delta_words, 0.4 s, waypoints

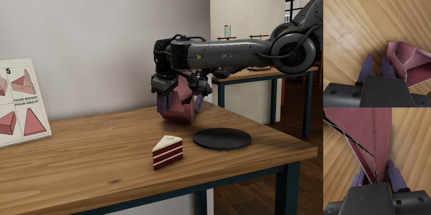R 101 285 1089, -35 77 -54, -84 0 55, 45. L -7 233 923, -11 94 31, 53 -21 82, 21. Base. Camera 306, -1 24 97, 100 6 0

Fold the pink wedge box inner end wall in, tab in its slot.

R down 1 close 5 L right 21 up 16 away 37 tipaway 6 cw 2 tipright 4 open 1 B500500500
